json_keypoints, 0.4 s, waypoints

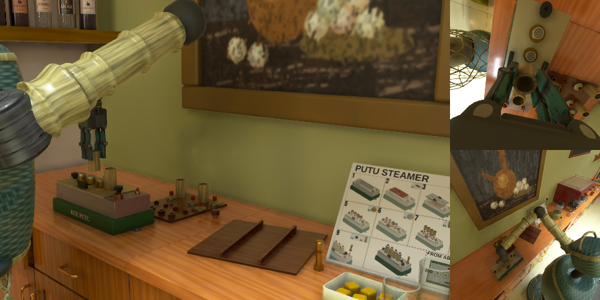R 539 250 217, 0 0 -100, 100 2 0, 36. Base. Camera -324 -1175 536, 71 68 -19, 69 -72 1
{"arm": {"points": [539.6, 249.4, 336.7, 511.2, 249.2, 216.9, 566.9, 250.4, 216.6]}, "base": [0.0, 0.0, 0.000]}

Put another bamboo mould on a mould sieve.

{"arm": {"points": [542.8, 236.0, 330.8, 517.0, 235.8, 210.9, 568.0, 236.9, 210.8]}}
